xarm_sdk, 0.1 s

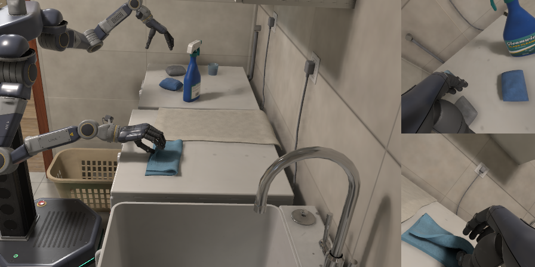R 550 -291 40, 70 -1 -71, 71 -1 70, 29, tips 15 25 124, 21 69 125, 4 69 125, -13 69 121, -28 70 109. L 515 446 178, 0 0 -100, -100 0 0, 96, tips 15 12 123, 21 -106 124, 4 -106 125, -13 -107 122, -28 -104 102. Camera 620 -1495 744, 6 88 -47, 100 -4 5
right.set_servo_cartesian([549.9, -291.4, 40.0, 135.4, 0.2, 89.1])
right.set_gripper_position(259)
right.move_thumb(14.9, 24.5, 124.0)
right.move_index(21.0, 68.8, 125.1)
right.move_middle(3.9, 68.8, 125.4)
right.move_ring(-12.8, 68.7, 121.4)
right.move_little(-27.8, 70.1, 109.5)
left.set_servo_cartesian([515.4, 446.0, 178.4, 179.9, 0.0, -90.0])
left.set_gripper_position(850)
left.move_thumb(15.1, 12.0, 123.1)
left.move_index(21.1, -105.7, 124.2)
left.move_middle(4.0, -106.2, 125.3)
left.move_ring(-12.5, -106.9, 121.5)
left.move_little(-28.1, -104.4, 102.2)

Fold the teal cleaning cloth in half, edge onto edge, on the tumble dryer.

right.set_servo_cartesian([549.5, -291.3, 41.5, 135.3, 0.2, 89.1])
right.set_gripper_position(260)
right.move_thumb(14.8, 24.7, 124.1)
right.move_index(21.0, 69.5, 125.1)
right.move_middle(3.9, 68.6, 125.5)
right.move_ring(-12.8, 68.5, 121.1)
right.move_little(-27.7, 70.4, 109.4)
left.set_servo_cartesian([515.2, 446.1, 178.5, 179.9, 0.0, -90.0])
